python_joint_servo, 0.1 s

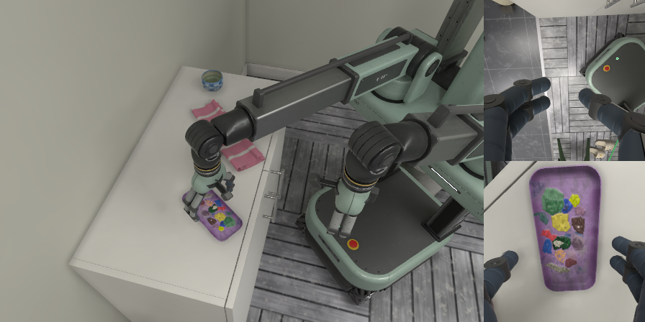R joints -6 98 276 -1 -97 -5, 739 -103 58, 1 -1 -100, 98 19 1, 102, tips 0 -60 146, 12 59 146, -12 59 147. L joints -4 112 120 0 -112 43, 549 138 170, 0 0 -100, -77 -64 0, 30, tips 0 24 146, 12 -23 147, -12 -23 146. Torso joints 501. Camera 900 336 835, -30 -52 -80, -86 51 -1
right.servo_j([-0.101, 1.703, 0.276, -0.012, -1.693, -0.088])
right.gripper.move(0.102)
right.move_thumb(0.000, -0.060, 0.146)
right.move_index(0.012, 0.059, 0.146)
right.move_middle(-0.012, 0.059, 0.147)
left.servo_j([-0.063, 1.958, 0.120, 0.004, -1.958, 0.757])
left.gripper.move(0.030)
left.move_thumb(0.000, 0.024, 0.146)
left.move_index(0.012, -0.023, 0.147)
left.move_middle(-0.012, -0.023, 0.146)
torso.move(0.501)

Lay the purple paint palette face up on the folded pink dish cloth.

right.servo_j([-0.110, 1.670, 0.277, -0.027, -1.657, -0.098])
right.gripper.move(0.103)
right.move_thumb(0.000, -0.061, 0.145)
left.gripper.move(0.031)
left.move_thumb(0.000, 0.025, 0.145)
left.move_index(0.012, -0.023, 0.146)
